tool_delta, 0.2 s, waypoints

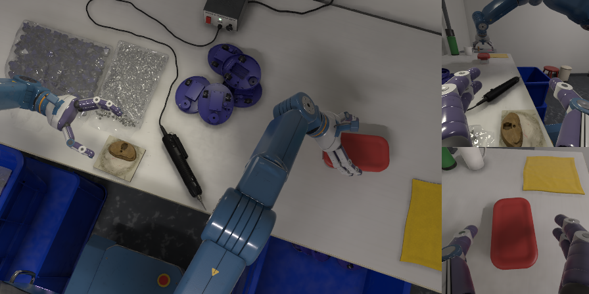R 330 936 306, 74 67 -9, -13 0 -99, 120, tips 0 -69 145, 12 68 147, -12 68 147. L -293 915 336, 89 0 -45, -45 0 -89, 107, tips 0 63 146, 12 -61 147, -12 -61 147. Camera 1062, 0 95 31, 100 0 0

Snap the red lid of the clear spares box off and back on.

R487494542500500500496t500504500i500496500m500496500 L500499500502500500500t500500500i500500500m500500500
